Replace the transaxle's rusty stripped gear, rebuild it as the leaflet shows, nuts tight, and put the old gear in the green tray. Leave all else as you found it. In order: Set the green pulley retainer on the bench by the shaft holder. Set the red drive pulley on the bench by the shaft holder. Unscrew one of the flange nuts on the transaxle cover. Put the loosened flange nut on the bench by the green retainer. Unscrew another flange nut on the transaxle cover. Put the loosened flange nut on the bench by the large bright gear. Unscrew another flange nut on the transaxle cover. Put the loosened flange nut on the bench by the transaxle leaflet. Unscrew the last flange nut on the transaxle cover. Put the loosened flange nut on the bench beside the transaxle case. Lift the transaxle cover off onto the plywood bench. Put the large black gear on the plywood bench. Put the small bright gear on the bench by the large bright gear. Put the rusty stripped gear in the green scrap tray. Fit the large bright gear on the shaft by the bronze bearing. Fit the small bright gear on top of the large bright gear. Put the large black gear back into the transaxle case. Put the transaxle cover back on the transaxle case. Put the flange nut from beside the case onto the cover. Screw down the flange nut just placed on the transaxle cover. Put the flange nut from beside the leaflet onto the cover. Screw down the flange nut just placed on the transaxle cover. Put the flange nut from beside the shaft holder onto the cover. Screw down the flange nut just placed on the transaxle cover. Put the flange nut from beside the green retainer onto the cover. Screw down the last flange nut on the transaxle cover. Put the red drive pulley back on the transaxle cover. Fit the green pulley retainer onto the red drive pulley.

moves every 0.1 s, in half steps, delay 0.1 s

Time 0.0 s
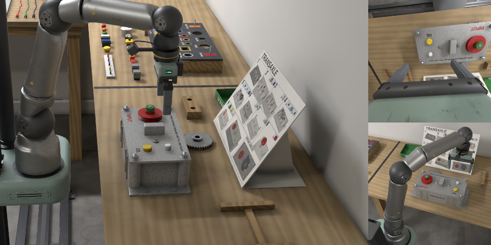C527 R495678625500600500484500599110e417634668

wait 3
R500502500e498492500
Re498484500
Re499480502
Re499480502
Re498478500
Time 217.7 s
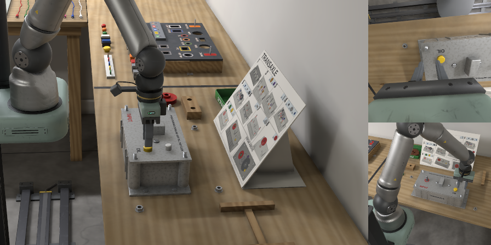C527 R485703615500600500484500599031e436586661

R492546413
R493560423
R493576440
R496584458
R498572476e530544465
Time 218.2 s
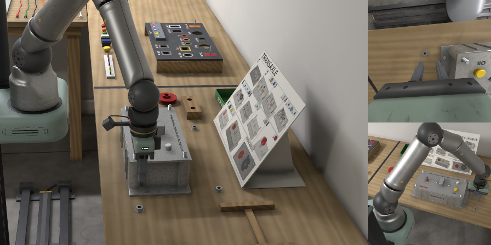C527 R483716591500600500484500599031e445598644

R498554490
R500528498
R500508500
hold
hold
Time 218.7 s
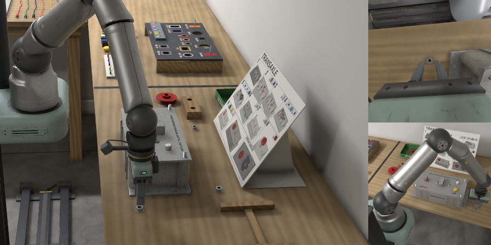C527 R482730586500600500484500599031e450605638

R500514500
R500526500
R502528500
R502524500
R500518500
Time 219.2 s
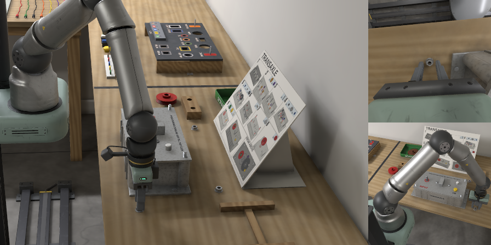C527 R482735586500600500484500599031e451607637

R500510500
hold
R500500500
R500500500500500500469
hold
hold
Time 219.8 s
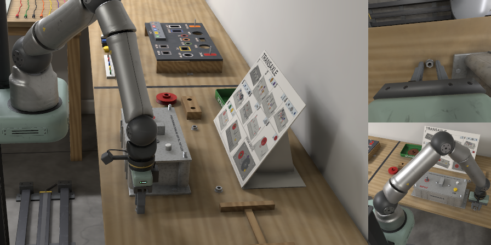C527 R483737586500600500484500599031e452609635

hold
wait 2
R500490500500490500500
R499478502500478500500
R499458502500458500500
R499442504500438500500
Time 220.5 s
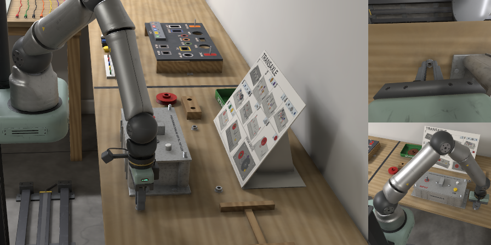C527 R482735587500600500476500597016e451607636

R497430513500428500500
R495428522500424500500
R494432534500422500500
R492438543500420500500
R489448554500420502500
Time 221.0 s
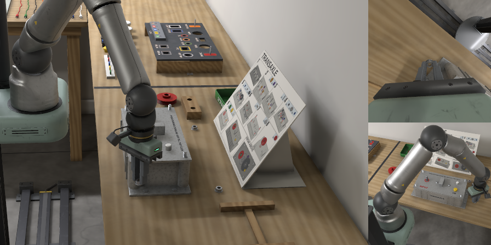C527 R482717591501600500420501560016e438595640

R489456561500420502500
R487462563500424500500
R487470561500430500500
R491490548500442502500
R495508530502458501500
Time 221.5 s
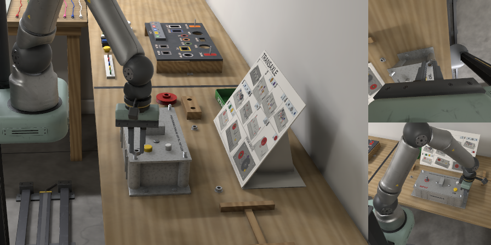C527 R478705608500600499401500490016e426585650

R497514513502474500500
R499512502500486500500
R500508502500492500500
hold
hold
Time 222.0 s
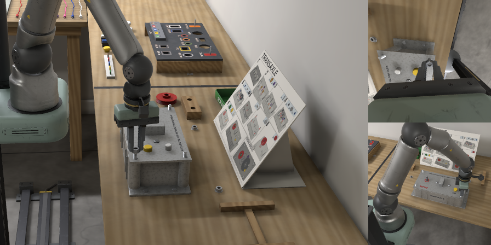C527 R477707612500600500406500466016e425585649

hold
hold
R500502498
R501504498
R500506500
R500508500
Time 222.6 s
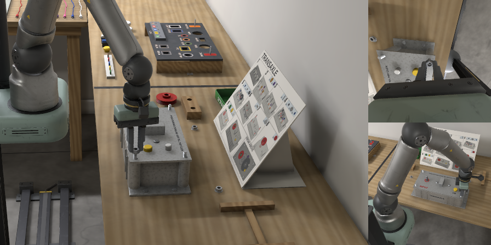C527 R477708612500600500406500466016e425585649

R500508500
R500508500
R500512500
R502512500
R502508500
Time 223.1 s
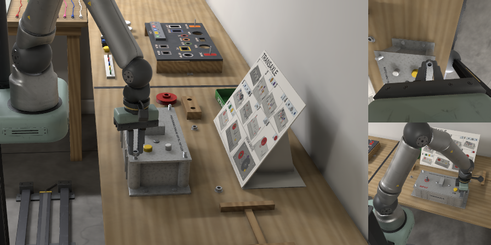C527 R477710612500600500406500466016e426586648

R502508500
hold
hold
R502502500500550498500
R502504500500598498500
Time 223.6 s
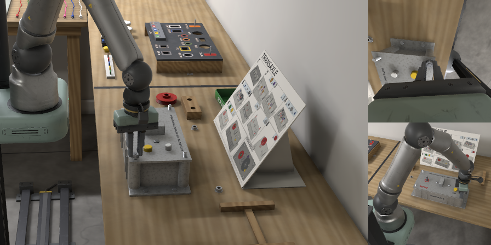C527 R477711612499600500406500466016e427586647

R502504500500612500500
R502504500500614500500e525500527
R502504500500616500500
R502504500500616500500
R500504500500614500500
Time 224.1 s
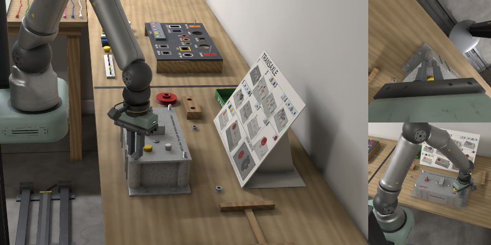C527 R477711612500600500421500562016e432586653

R500504500500614500500
R500504500500616500500
R500504500500616500500
R500504500500616500500
R500504500500614500500
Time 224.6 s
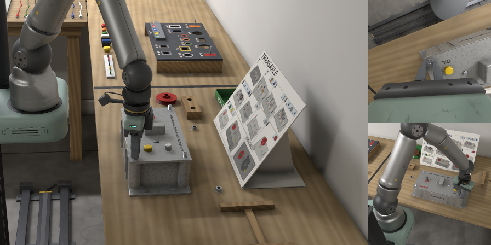C527 R477711611500600500519500598016e437587659

R500504502500614500500
R500504502500616500500
R500504502500616500500
R500504502500614500500
R500504502500614500500e533516533
